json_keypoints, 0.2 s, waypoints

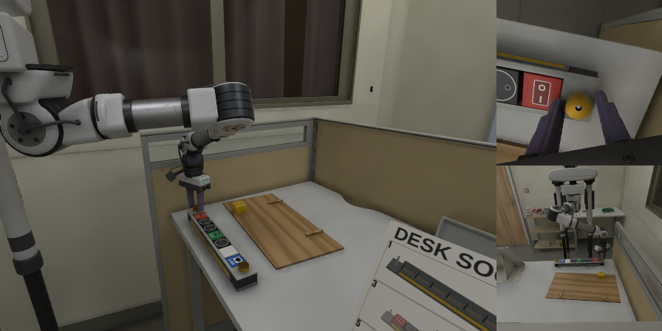R 591 215 59, 0 0 -100, -41 91 0, 36. Base. Camera 326 -648 480, 46 84 -29, 87 -49 -1
{"arm": {"points": [591.3, 214.9, 178.5, 602.6, 189.4, 58.5, 579.8, 240.8, 58.6]}, "base": [0.0, 0.0, 0.000]}

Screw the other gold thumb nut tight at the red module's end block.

{"arm": {"points": [591.5, 214.8, 178.4, 613.6, 197.8, 58.4, 569.1, 232.1, 58.5]}}
